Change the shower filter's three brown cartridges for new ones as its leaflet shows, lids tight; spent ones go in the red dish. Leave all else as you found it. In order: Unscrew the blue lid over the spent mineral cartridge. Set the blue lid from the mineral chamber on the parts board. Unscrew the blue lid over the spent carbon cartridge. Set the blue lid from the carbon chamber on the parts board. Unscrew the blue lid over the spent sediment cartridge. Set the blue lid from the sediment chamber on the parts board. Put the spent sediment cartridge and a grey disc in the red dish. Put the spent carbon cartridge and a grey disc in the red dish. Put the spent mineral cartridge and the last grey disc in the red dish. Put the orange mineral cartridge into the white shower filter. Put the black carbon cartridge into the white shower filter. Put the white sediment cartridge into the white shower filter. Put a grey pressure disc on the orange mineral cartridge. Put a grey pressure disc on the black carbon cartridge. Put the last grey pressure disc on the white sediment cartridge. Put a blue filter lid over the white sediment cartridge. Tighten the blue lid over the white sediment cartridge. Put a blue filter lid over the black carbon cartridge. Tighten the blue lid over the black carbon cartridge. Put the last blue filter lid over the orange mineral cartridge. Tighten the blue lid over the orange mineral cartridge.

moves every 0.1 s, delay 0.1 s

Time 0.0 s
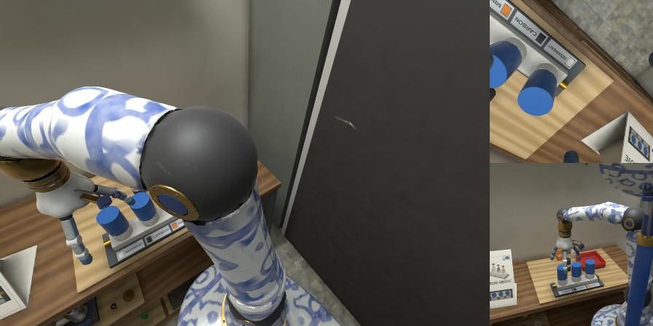C545 R417609311500600500430500429142t500418647i571541647m429541647e491533284 E455546

hold
E509500
E533501
E567502
E599503
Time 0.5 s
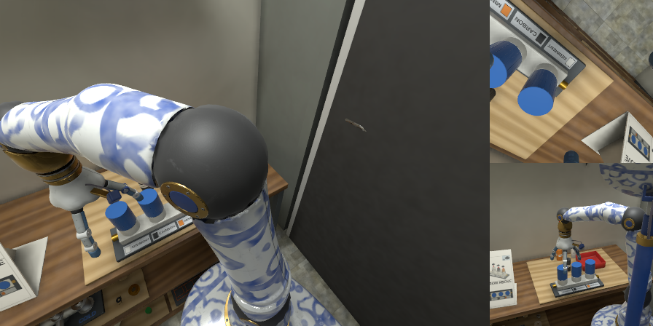C545 R427609321500600500422500438142t500418647i571541647m429541647e498533284 E462546

E621504
E629504
E621504
E598503
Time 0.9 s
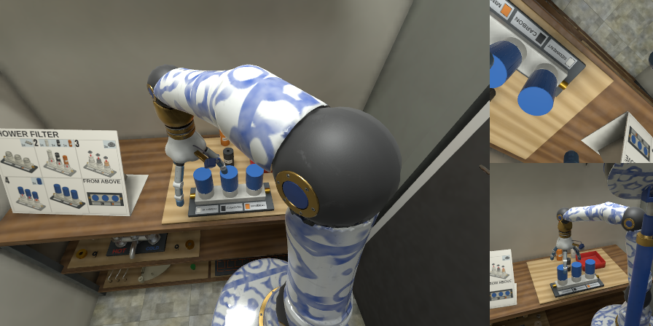C546 R475609345500600500402500479142t500418647i571541647m429541647e522533280 E488547

E562502
hold
hold
hold
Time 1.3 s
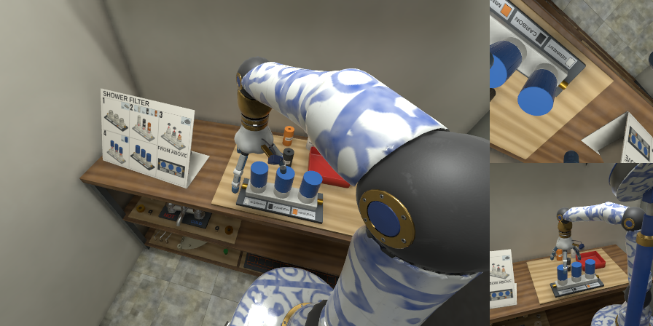C547 R507608347500600500400500507142t500418647i571541647m429541647e535533273 E504547

hold
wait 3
R500497500
R500491500e500492500
R500485500e500483500
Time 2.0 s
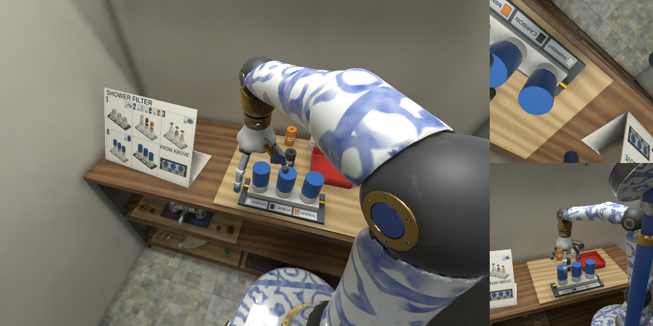C547 R507608347500600500400500508142t500418647i571541647m429541647e535533272 E505547

R500480500e500479500
R500475500e500479499
R500475500e500479499
R500477500e500479500
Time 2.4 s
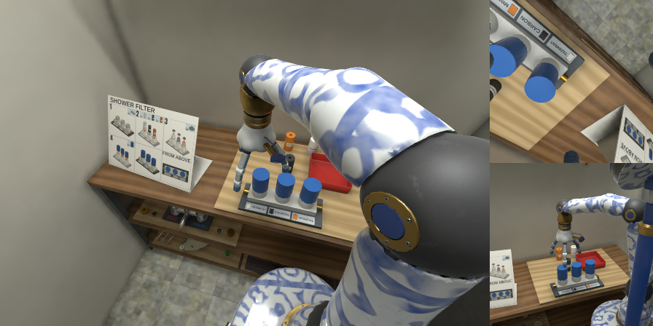C547 R507607348500600500400500507142t500418647i571541647m429541647e535533272 E505547

R500479500e500479500
R500479500e500479500
R500480500e500479500
R501479500e500479500
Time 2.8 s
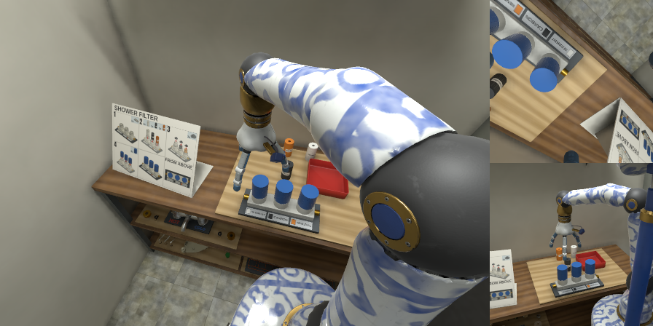C547 R507607348500600500400500508142t500418647i571541647m429541647e535534272 E505547

R501479500e500479500
R500480500e500479500
R500480500e500479500
R500480500e500479500
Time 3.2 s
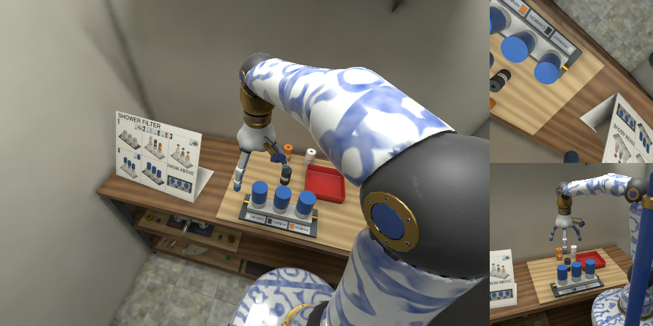C547 R508607348500600500400500508142t500418647i571541647m429541647e535534272 E505547

R500484500e500479501
R500490500e500485501
hold
hold
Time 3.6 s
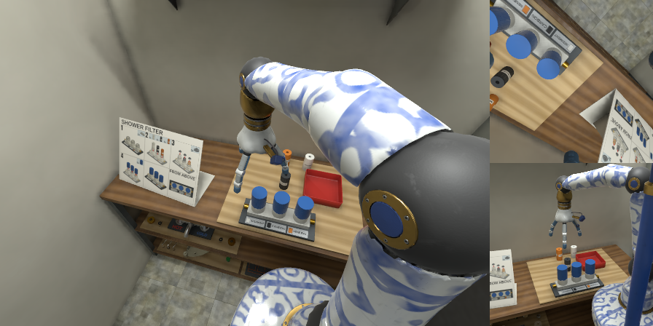C547 R507609348500600500400500507142t500418647i571541647m429541647e535533273 E505547

hold
hold
hold
B502502497
B509509487
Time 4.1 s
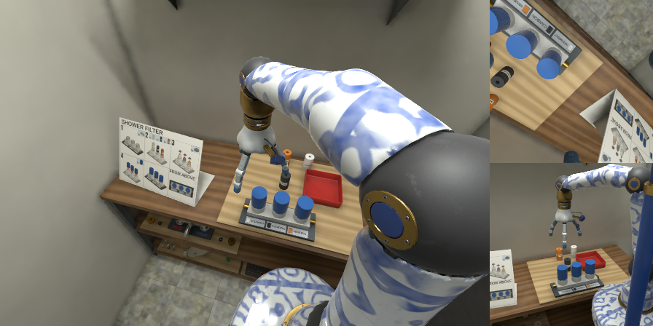C546 R507608348500600500400500508142t500418647i571541647m429541647e535533273 E505547

B520519472
B529527460
R499501502 B532530454
B529527457
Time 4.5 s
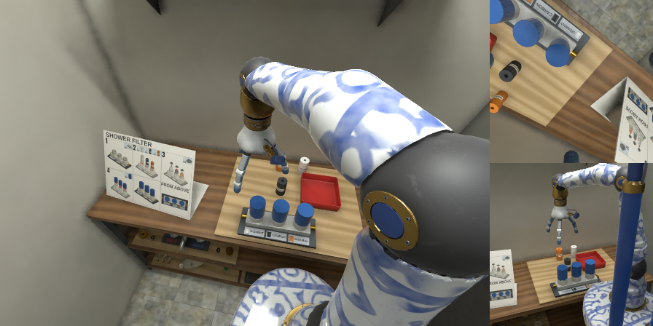C547 R508609347500600500400500507142t500418647i571541647m429541647e535533272 E505547

B522521468
B512511484
hold
hold
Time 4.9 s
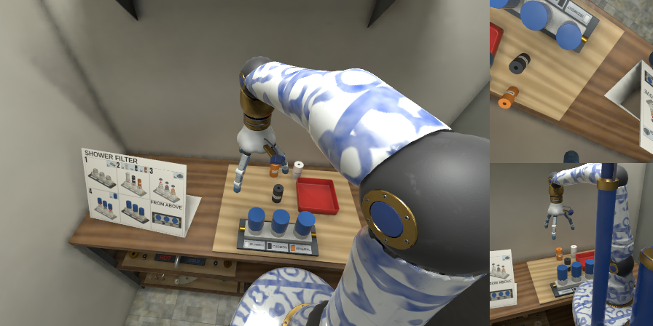C547 R507609347500600500400500507142t500418647i571541647m429541647e535533273 E504547

hold
hold
hold
hold
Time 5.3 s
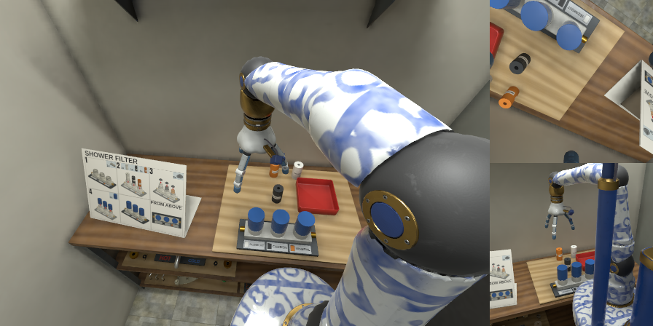C547 R507609347500600500400500507142t500418647i571541647m429541647e535533273 E504547

hold
R505505499500513500500t500502500i499499500m501499500
R510510498500527500500t500507500i494497500m506497500
R514514498500539500500t500512500i490494500m510494500
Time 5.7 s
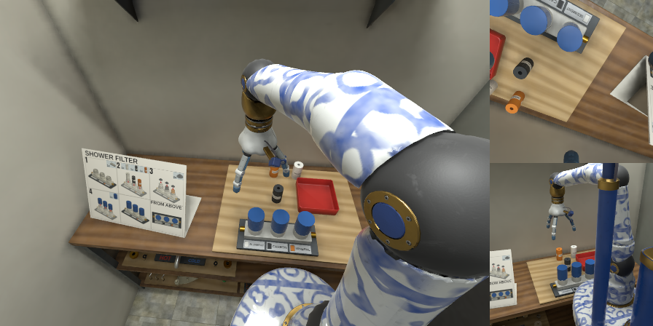C547 R509610347500600500402500521142t500420647i570540647m430540647e535533272 E504547

R517517498500547500500t500511500i490495500m510495500
R519518497500551500500t500509500i491495500m509495500
R519519497500552500500t500506500i491495500m509495500
R518519497500552500500t500504500i491494500m509494500
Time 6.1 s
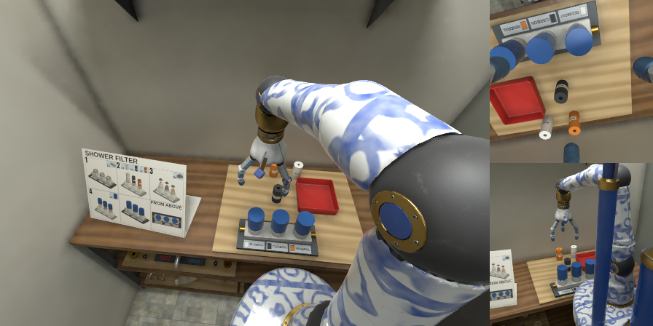C547 R517619346500600500448500586115t500434647i556533647m444533647e537532271 E505547

R519519497500552500500t500505500i491495500m509494500
R519518496500552500500t500507500i491495500m509495500
R518518496500551500500t500508500i490495500m510495500
R518519497500551499500t500508500i491494500m510495500
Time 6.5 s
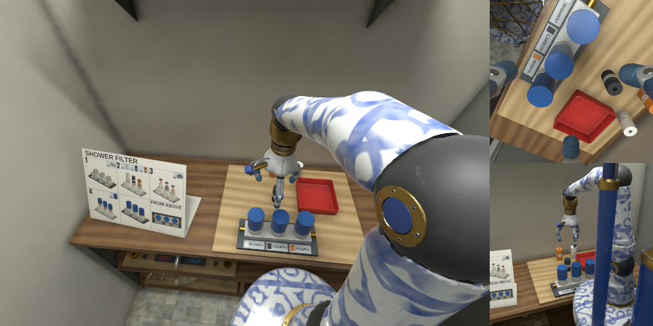C547 R525627345500600500525501597092t500442647i545526647m455526647e538532272 E505547

R519519498500552499500t500508500i491495500m509495500
R519518497501552500500t500508500i496497500m504497500
R519519496501552500500t500508500i496498500m503498500
R519519497500551500500t500505500
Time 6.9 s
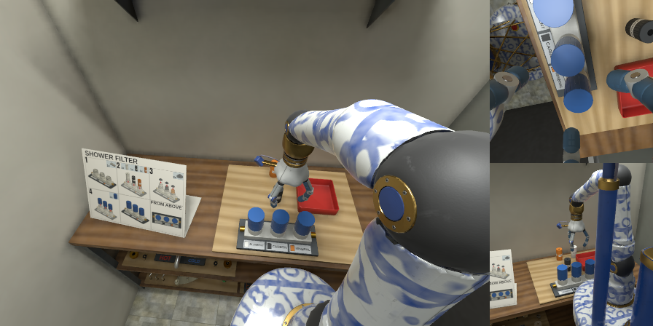C547 R532635344500600500581500559076t500450647i538522647m462522647e538533273 E505547

R518519498500551500500t500508499i487493497m513493497
R518518497500552500500t500502500i499500500m501499500
R518518496500552499500t500505499i497498499m504498499
R519519497500551499500t500501500i506503501m495503501
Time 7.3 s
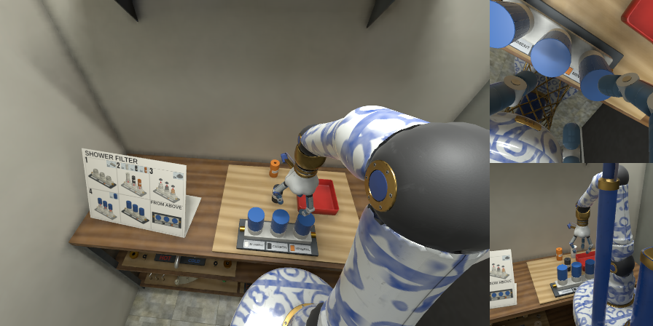C547 R541643342499600500599500484062t500457647i532519646m468519646e538533277 E505547

R519519497501552500500m496502500
R518519497501552500500
R518518497500550499500
R515515498500542499500
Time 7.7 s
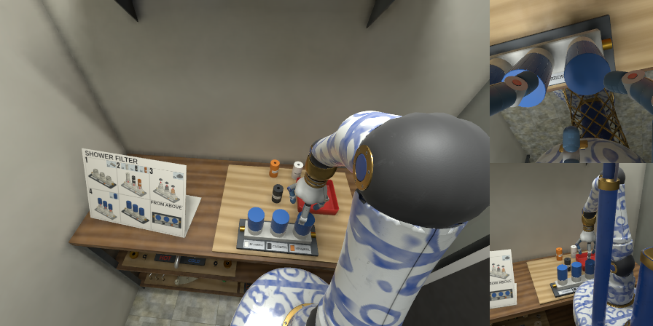C546 R549652341499600500558500419067t500458647i536521647m464521646e537535282 E505547

R511511498500532500500
R507506498500518500500
hold
hold
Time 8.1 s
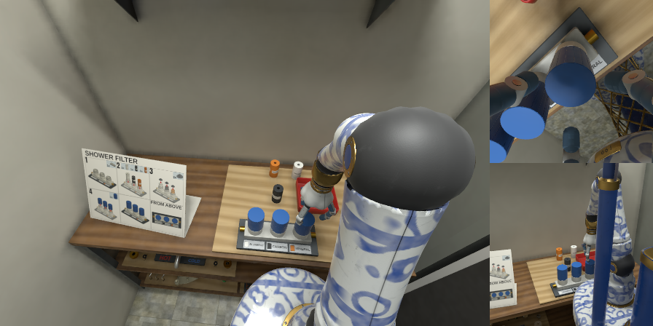C547 R553656340499600500522500402068t500458647i536521647m464521646e537536286 E505547

hold
R499504500
R499509500500500499500
R499515500
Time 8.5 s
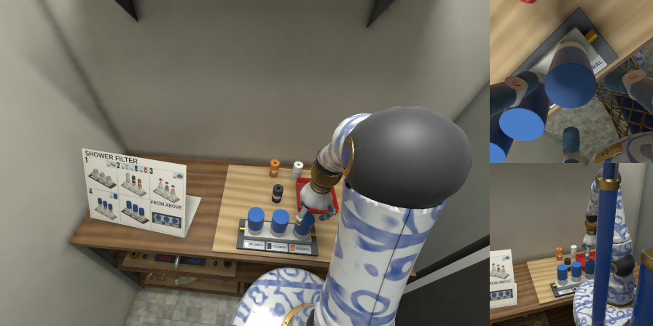C547 R553658340500600500522500402068t500458647i536521647m464521646e536537287 E505547

R499519500t500503500i497498500m502499500
R500516500t500505500i496497500m504498500
R500511500t500505500i495497500
Rt500505500i495497500m504498500
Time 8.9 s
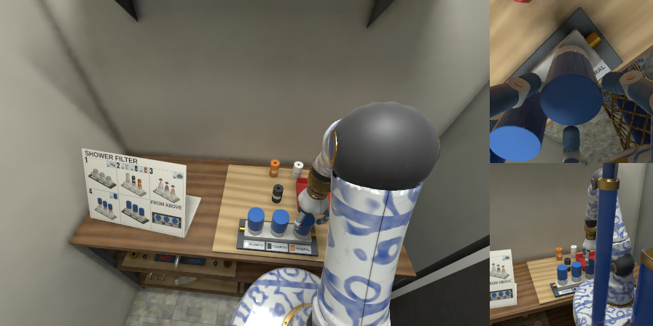C547 R552664340501600499522499402062t500462647i534519647m466520646e535539292 E505547

Rt500505500i495498500m504498500
Rt500505500i495498500m504498500
Rt500500499i499500500m504498500
Rt500502500i498499500m501499500
Rt500507498i491495497m507495498
R500500500500498500500t500513496i484491494m514492495
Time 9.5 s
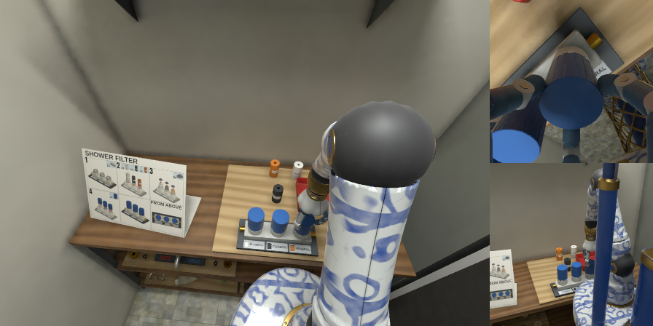C547 R552665341501600500522500402054t500465647i530517647m470518647e535539293 E505547

R500500500500487500500t500517494i479488491m519489492
R500500500500476500500
R499499499500470501500i482486492m520492493
R499499499500468500500i485484493m522494493
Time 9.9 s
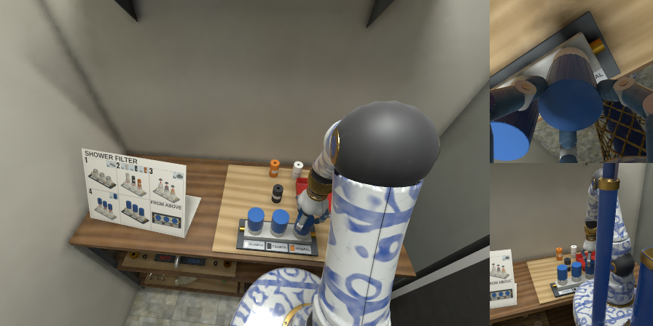C547 R552665341500600500544500410051t500467646i526519646m468514646e536539293 E505547

R499499499500468500500i486483493m523494493
R499499499500470500500
R500499500500481500500i482486492m520492493
R500499500
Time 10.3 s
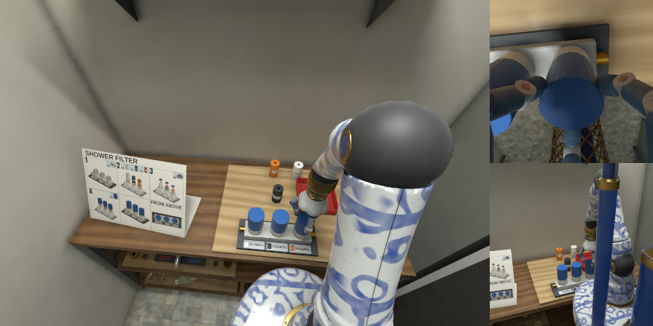C547 R552665340501600500578500438050t500467646i530516646m472517646e539539293 E505547

Ri480488492m517490493
hold
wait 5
R500498500500485500500t500514496i482489493m516490494
R500498500500469500500t500513496i483490493m514491494
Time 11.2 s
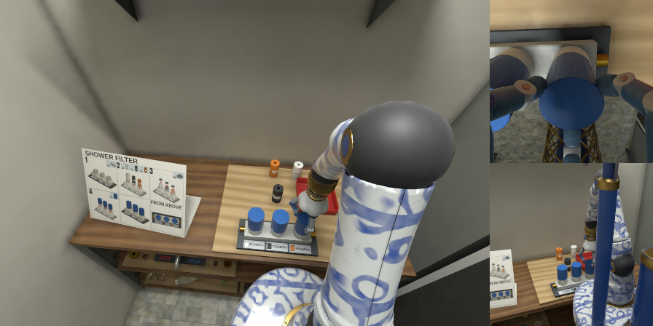C547 R552665340501600500580500439050t500467646i529516646m472517646e539538293 E505547

R500499500500457500500i484490494m514492495
R500499500499451500500t500512496i485490494
R500499500499448500500m514493495
R500499500500447501500t500512497
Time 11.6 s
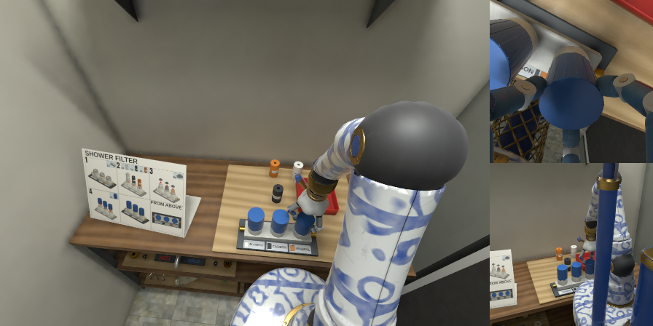C547 R552665341501600500600499495051t500467646i529517646m471517646e542538292 E505547

R500499500500447501500i486490495
R500499500500448500500
R500499500500448500500
R500499500500447500500
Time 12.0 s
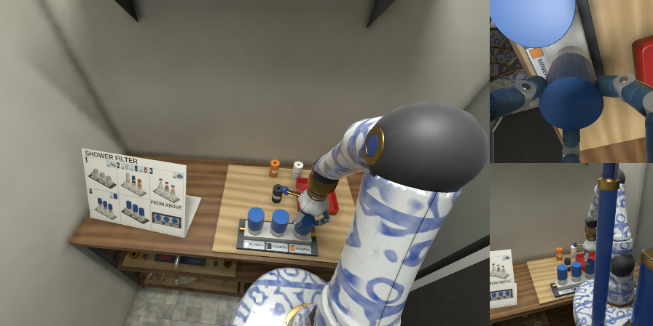C547 R553665341500600500566500575051t500467646i529517646m471517646e547538291 E505547

R500499500500447500500
R500499500500447500500
R500499500500448500500
R500499501500448500500
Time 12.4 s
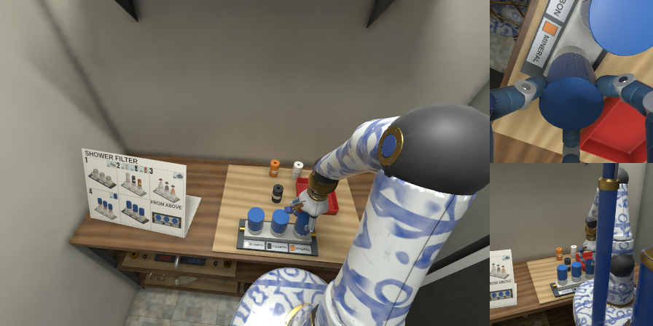C547 R553665341500600500502500600051t500467647i529517646m471517646e549538291 E505547

R499499501500448499500
R499499501500447499500
R499499500500447500500
R500499500500447500500t500512496i487490495m513494495
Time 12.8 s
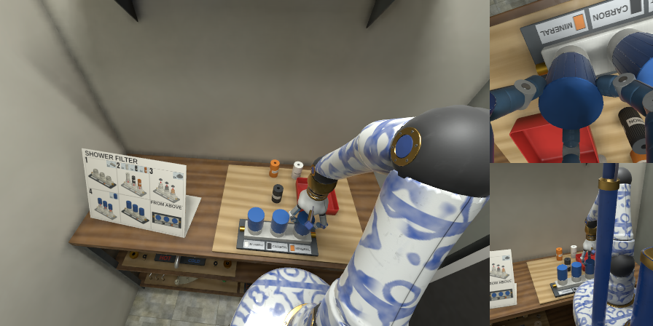C547 R553665341501600500430501571051t500466647i529516646m471516646e553539291 E505547

R499499500500447500500
R499499501500449500500
R499499501501455501500
R499498500501463501500t500509497i490494496m509495497
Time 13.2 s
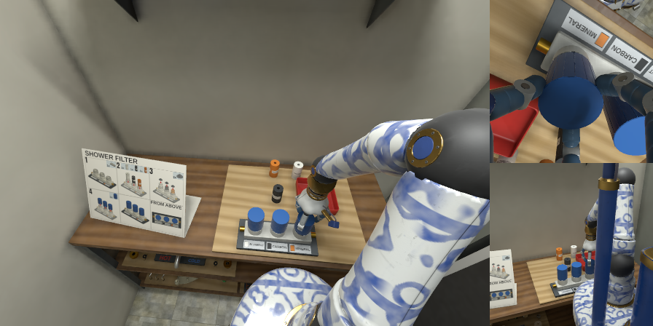C547 R552665341500600500400500491051t500466647i530515646m472516646e559539290 E505547

R499499500500475500500t500503499i496498499m503498499
R499499501500486500500t500499500i500501500m499500500
R500497500501493500500t500499500i501501500m499501500
R500496500501501500500t500499500i501501500m498501500
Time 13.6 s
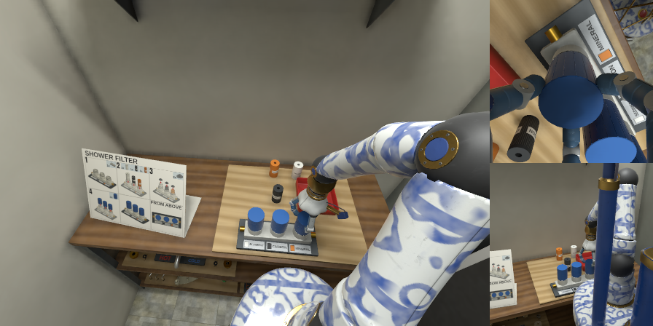C547 R552665341500600500409500460053t500464647i531516647m471517646e560540290 E505547

R500494500500515500500t500498500i501500500m498501500
R500492500499530500500t500495500i504503500m495503500
R500493499500544500500t500494500i505504500m495503500
R500495500500553500500t500496500
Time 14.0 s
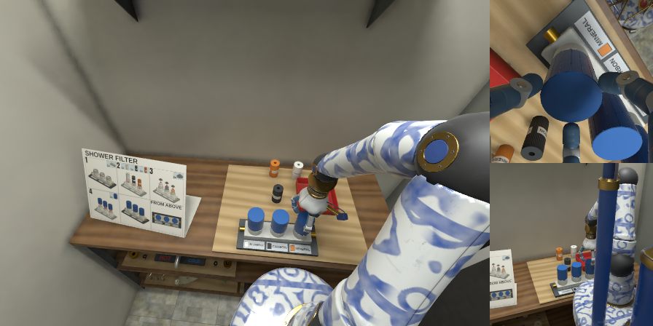C547 R552662341500600500402500480059t500461647i533518647m468518646e558538288 E505547

R500497500500557500500t500499500i502502500
R500499500500558500500i500501500
R500499500500558500500
R500500500500557501500
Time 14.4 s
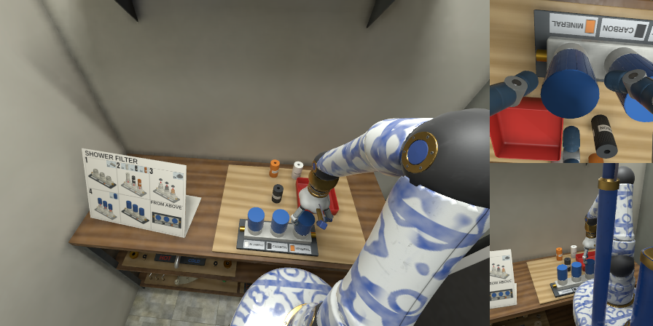C547 R552661341501600500427500568067t500458647i537521647m465520646e552537287 E505547

R501500500500557501500
R501500500500557500500
R500500500500557500500
R500500500500557500500m499500501
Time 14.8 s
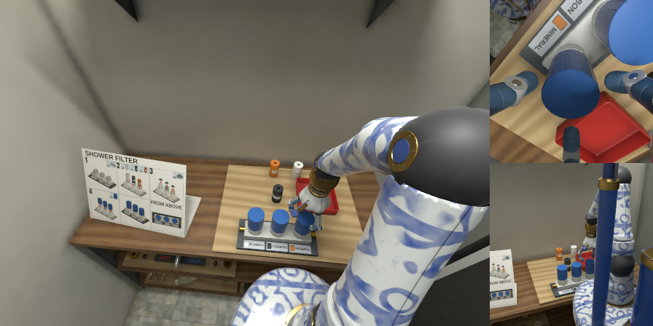C547 R552661341500600500494500600067t500458647i536521647m465521646e549537288 E505547

R500499500500557500500
R500499500500558500500m499500500
R500500500500558500500
R500500500500557500500
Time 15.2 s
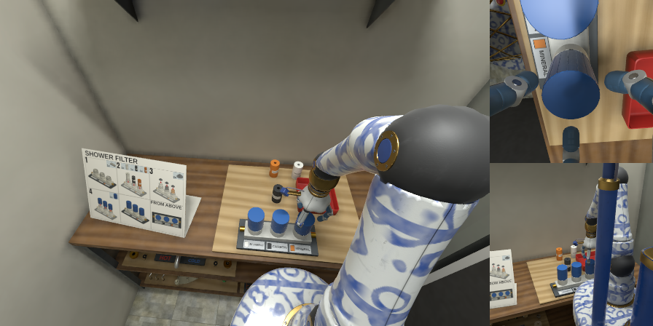C547 R552661341500600500573500568068t500458647i536521647m464521647e546537288 E505547

R500500500500557500500
R500500500500557500500
R500500500500557500500
R500500500500557500500
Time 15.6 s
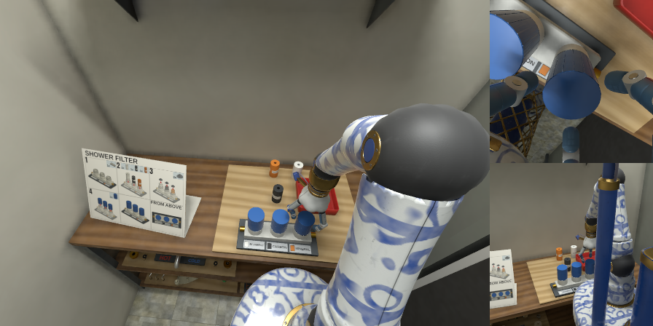C547 R552661341500600500599500487068t500458647i536521647m463521646e542537289 E505547

R501503500500558500500
R500506500500556500500t500503500i497498500m502499500
R500508500500548499500t500505500i496497500m504498500e496503506
R500507499500537499500t500505500i495497500m504498500e497502505
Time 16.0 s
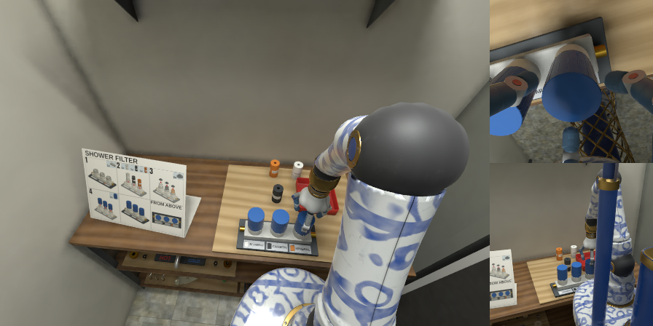C547 R552662341499600500555500416067t500459647i536521647m464520646e539538290 E505547

R500504499500521500500t500505500i495497500m504498500
R500501500500507500500t500505500i495497500m504498500
Rt500505500i495497500m504498500
Rt500501500i500500499m504498500
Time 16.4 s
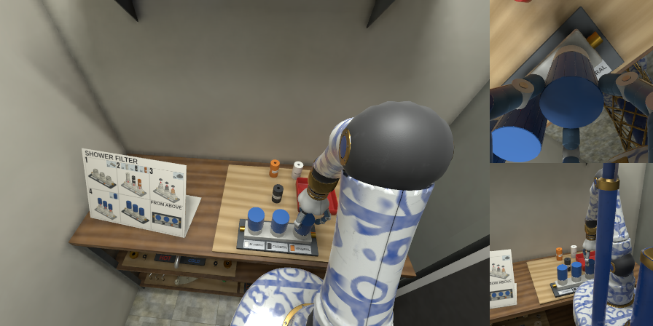C547 R552664341500600500521500402055t500465647i531518647m469518647e538538292 E505547

R500500500500497500500t500503499i496498498
R500500500500485500500t500507498i490494497m508496498
R500500500500470500500t500512496i485491495m513493495
R500499499500456500500t500512496i485490495m515493495
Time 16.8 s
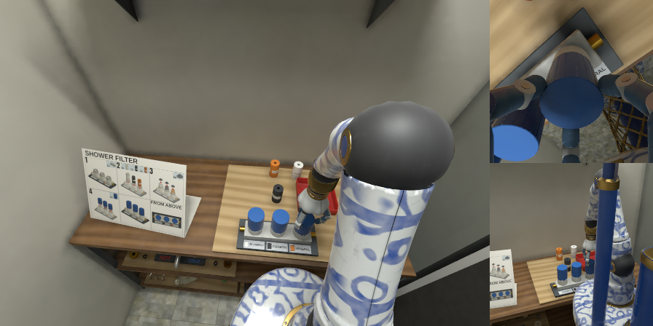C547 R552664341500600500531500405053t500466647i530518646m469517647e539538292 E505547

R500499499500448500500
R500499499500445500500i486491495
R500499499500443500500
R500499499500443500500
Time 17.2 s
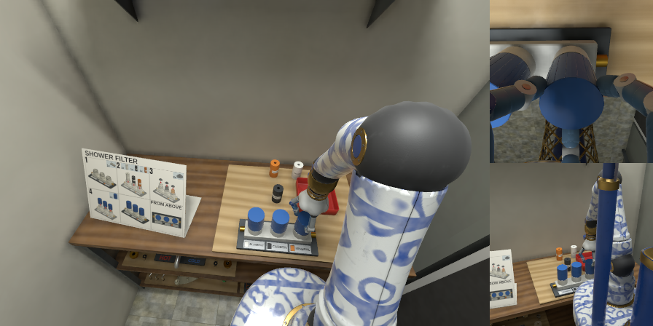C547 R552664340500600500592500460051t500467646i529517646m470516646e543538291 E505547

R500499500500443500500
R500499500500443500500
R500499500500444500500
R501499500500444500500
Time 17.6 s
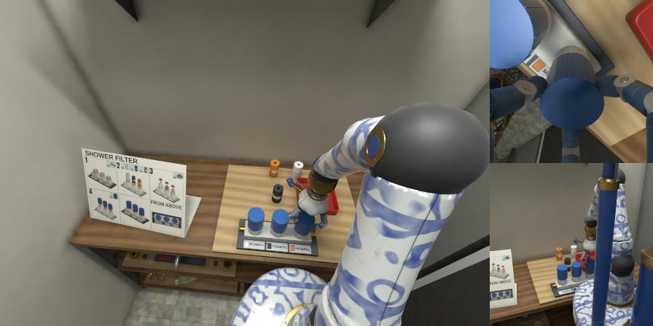C547 R552664340501600500594499534051t500467646i529517646m470517646e546538291 E505547

R501499500500444500500
R500499500500443500500
R500499500500443500500
R500499500499444500500
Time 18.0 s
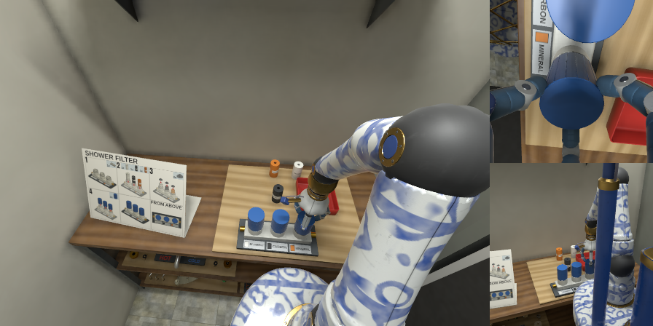C547 R553664340500600500535499594051t500467646i529517646m470517646e549538290 E505547

R500499501499444500500
R500499501500443500500
R500498501500443500500
R500498501500443500500
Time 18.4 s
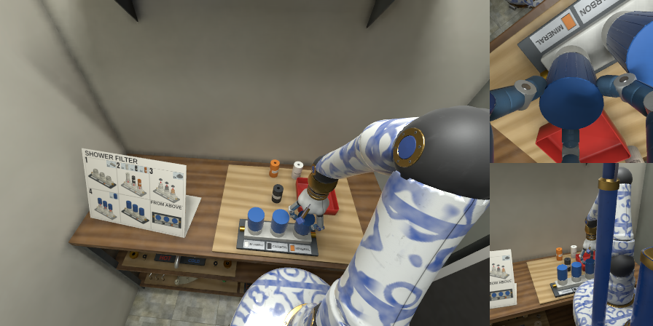C547 R553664341501600500443500582051t500467646i529517646m470516646e554538290 E505547

R499499501500444501500
R499499501500444501500e515502497
R499498501500445500500
R499498501501452500500
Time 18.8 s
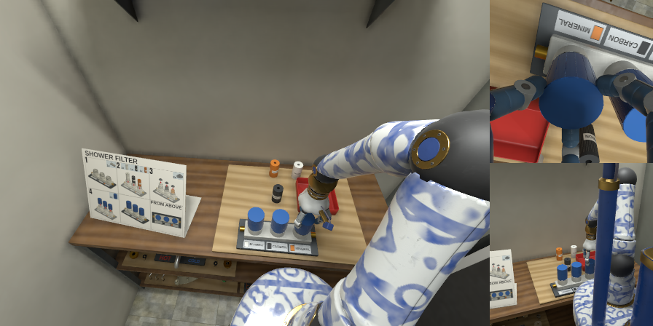C547 R553664341500600500402500521051t500466646i530516646m470516646e559539289 E505547

R499499501501462500500t500509498i489494497m510496497
R499499500500474500500t500503499i496498499m503499499
R499498500500485500500t500499500i500501500m499500500
R499498501500494500500t500499500i501501500m499501500
